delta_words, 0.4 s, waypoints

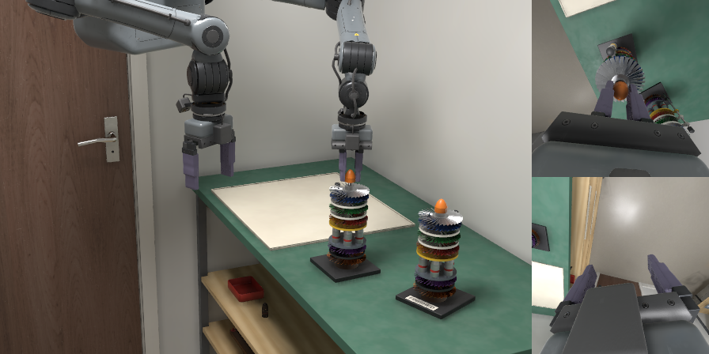R -111 537 1535, 0 100 0, -63 0 -78, 94. L 208 640 1839, 0 100 0, 100 0 -5, 26. Base. Camera 893, 0 33 94, 100 0 0

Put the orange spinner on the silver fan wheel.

R right 0 L down 7 close 26 B500500500
